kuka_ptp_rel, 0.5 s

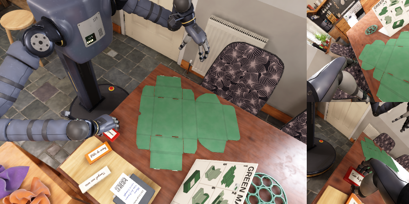R joints 29 70 -38 116 101 -69 -57, 391 -253 816, 1 0 -100, 1 100 0, 45, tips 16 20 124, 21 80 125, 4 80 125, -13 80 122, -28 76 109. L joints 55 37 -25 121 45 -115 41, 515 224 1007, 0 0 -100, -100 0 0, 96, tips 15 12 123, 21 -106 124, 4 -106 125, -13 -107 122, -28 -104 102. Torso joints 612. Base. Camera 734 -443 1612, -28 47 -84, 81 59 6

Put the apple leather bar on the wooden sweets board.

R: PTP_REL {A1 -7.41, A2 12.57, A3 4.50, A4 -9.94, A5 15.11, A6 -0.85, A7 -20.81}
R: GRIP(30.3)
L: PTP_REL {A1 -0.09, A2 0.07, A3 0.08, A4 -0.02, A5 0.03, A6 0.09, A7 -0.06}
